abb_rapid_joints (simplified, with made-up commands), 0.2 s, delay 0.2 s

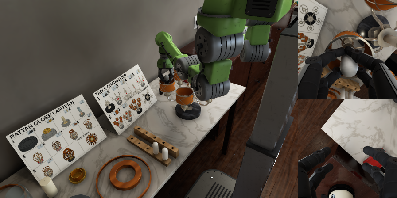R joints 55 -8 89 34 116 153 16, 335 -560 346, -1 1 -100, 70 71 0, 60, tips 19 -38 147, 18 38 147, -18 38 146, -18 -38 147. L joints -32 5 70 26 136 127 -163, 496 -69 260, -2 -1 -100, -87 -50 2, 0, tips 22 1 144, 18 -11 147, -18 -2 144, -18 11 147. Torso joints 839. Base. Camera -182 807 923, 56 -59 -58, -76 -65 -8
T_ROB_R: MoveAbsJ [54.9,-7.9,88.5,33.6,116.0,152.5,15.6], v10, fine, tool0;
T_ROB_R: g_MoveTo 59.9;
T_ROB_R: Set_thumb [18.8,-38.0,146.5];
T_ROB_R: Set_index [18.4,37.9,146.5];
T_ROB_R: Set_middle [-18.4,37.8,146.4];
T_ROB_R: Set_ring [-18.4,-37.6,146.8];
T_ROB_L: MoveAbsJ [-32.0,5.2,70.0,25.7,136.3,126.8,-162.9], v10, fine, tool0;
T_ROB_L: g_MoveTo 0.0;
T_ROB_L: Set_thumb [21.8,1.5,144.4];
T_ROB_L: Set_index [18.4,-11.1,146.6];
T_ROB_L: Set_middle [-18.4,-1.7,144.1];
T_ROB_L: Set_ring [-18.4,10.9,147.3];
Set_torso [839.4];
Set_base [0.0,0.0,0.0];

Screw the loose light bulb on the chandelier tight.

T_ROB_R: g_MoveTo 60.3;
T_ROB_R: Set_index [18.4,38.4,146.3];
T_ROB_R: Set_middle [-18.4,37.7,146.2];
T_ROB_R: Set_ring [-18.4,-38.0,146.9];
T_ROB_L: MoveAbsJ [-32.1,5.2,70.1,25.7,136.2,126.8,-163.2], v10, fine, tool0;
T_ROB_L: g_MoveTo 20.0;
T_ROB_L: Set_thumb [19.4,18.4,146.1];
T_ROB_L: Set_index [18.4,-19.6,146.5];
T_ROB_L: Set_middle [-18.4,-17.7,145.8];
T_ROB_L: Set_ring [-18.4,19.1,146.9];
Set_base [-0.1,-0.1,0.0];
